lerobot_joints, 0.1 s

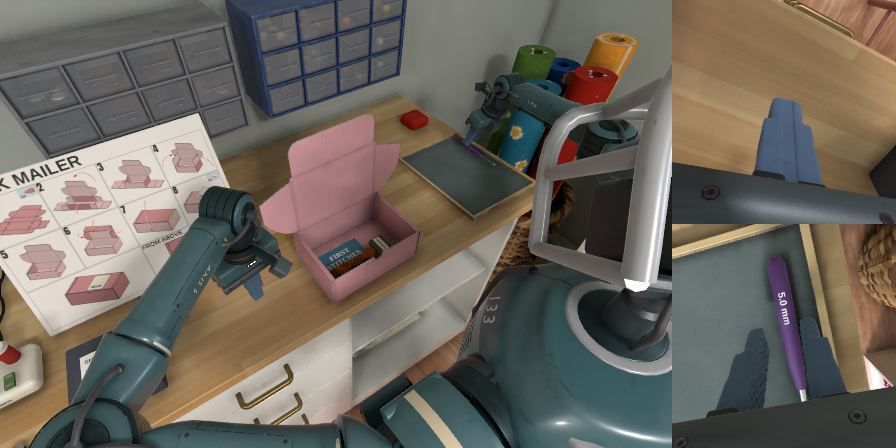R joints 90 49 -96 39 -82 68 -9, 624 -523 45, 32 0 -95, -3 -100 -1, 25. L joints 112 59 -101 109 -77 94 -119, 422 273 141, -1 1 -100, -20 98 1, 0. Torso joints 427. Base. Camera 29 325 706, 59 -34 -73, -54 -84 -4
{"right_j1.pos": 89.9, "right_j2.pos": 49.4, "right_j3.pos": -96.0, "right_j4.pos": 39.5, "right_j5.pos": -81.7, "right_j6.pos": 68.0, "right_j7.pos": -9.1, "right_grip.pos": 22, "left_j1.pos": 111.9, "left_j2.pos": 59.3, "left_j3.pos": -101.2, "left_j4.pos": 109.2, "left_j5.pos": -76.9, "left_j6.pos": 94.4, "left_j7.pos": -119.1, "left_grip.pos": 0, "t1.pos": 426.7, "forward.pos": 0.0, "left.pos": 0.0, "turn_left.pos": 0.0}

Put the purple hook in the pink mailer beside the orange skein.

{"right_j1.pos": 87.4, "right_j2.pos": 49.2, "right_j3.pos": -95.9, "right_j4.pos": 39.2, "right_j5.pos": -81.5, "right_j6.pos": 65.6, "right_j7.pos": -8.6, "right_grip.pos": 22, "left_j1.pos": 111.9, "left_j2.pos": 59.3, "left_j3.pos": -101.2, "left_j4.pos": 109.2, "left_j5.pos": -76.9, "left_j6.pos": 94.4, "left_j7.pos": -119.1, "left_grip.pos": 0, "t1.pos": 426.8, "forward.pos": 0.0, "left.pos": -0.1, "turn_left.pos": 0.0}
